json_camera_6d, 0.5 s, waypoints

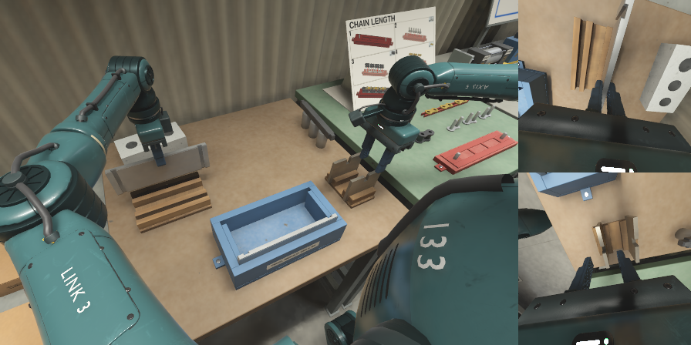R 271 -29 633, -2 69 72, -44 -66 61, 44. L -237 -34 630, -3 69 73, -44 -66 61, 10. Base. Camera 572, 2 -69 -72
{"right": {"position": [0.271, -0.029, 0.633], "rotation": [-0.898, 0.304, -0.318, -0.440, -0.655, 0.614], "gripper": 0.044}, "left": {"position": [-0.237, -0.034, 0.630], "rotation": [-0.897, 0.305, -0.321, -0.442, -0.659, 0.609], "gripper": 0.010}, "base": [0.000, 0.000, 0.000]}

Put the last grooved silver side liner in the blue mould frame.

{"right": {"position": [0.272, -0.028, 0.633], "rotation": [-0.898, 0.304, -0.319, -0.440, -0.656, 0.613], "gripper": 0.044}, "left": {"position": [-0.141, -0.045, 0.566], "rotation": [-0.895, 0.293, -0.338, -0.445, -0.660, 0.606], "gripper": 0.000}, "base": [0.000, 0.000, 0.000]}
